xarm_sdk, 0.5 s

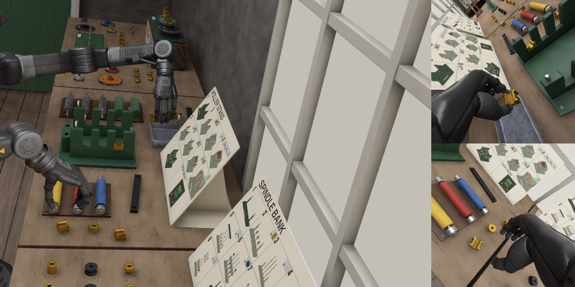R 498 -272 111, 0 0 -100, 82 57 0, 51, tips 15 14 125, 21 80 126, 4 80 125, -12 80 122, -28 82 109. L 620 335 111, 1 0 -100, -25 97 -1, 27, tips 18 -33 126, 23 -67 127, 4 -84 125, -12 -85 122, -27 -87 109. Base. Camera 856 -1422 918, -1 90 -45, 98 9 15
right.set_servo_cartesian([498.2, -271.9, 110.5, 179.9, 0.0, 125.0])
right.set_gripper_position(447)
right.move_thumb(14.8, 14.2, 124.6)
right.move_index(21.1, 79.6, 125.8)
right.move_middle(4.1, 79.8, 125.3)
right.move_ring(-12.4, 80.2, 121.9)
right.move_little(-27.8, 81.7, 109.1)
left.set_servo_cartesian([620.1, 335.2, 110.7, -179.7, 0.3, -165.3])
left.set_gripper_position(243)
left.move_thumb(18.1, -33.2, 125.5)
left.move_index(22.6, -66.9, 127.4)
left.move_middle(4.1, -84.3, 125.1)
left.move_ring(-12.5, -84.6, 121.7)
left.move_little(-27.5, -86.8, 109.3)
base.move(0.0, 0.0, 0.0)

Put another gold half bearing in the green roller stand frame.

right.set_servo_cartesian([495.9, -262.0, 78.6, 180.0, 0.0, 125.0])
right.set_gripper_position(304)
right.move_thumb(15.8, 29.3, 122.6)
right.move_index(21.1, 71.1, 124.8)
right.move_middle(4.1, 75.3, 124.3)
right.move_ring(-12.4, 76.2, 121.8)
right.move_little(-27.8, 78.7, 109.1)
left.set_servo_cartesian([620.8, 335.0, 110.2, -179.5, 0.2, -165.3])
left.set_gripper_position(114)
left.move_thumb(20.7, -51.8, 119.2)
left.move_index(20.8, -48.5, 122.0)
left.move_middle(4.1, -84.5, 125.1)
left.move_ring(-12.4, -84.3, 121.7)
left.move_little(-27.9, -86.1, 109.3)
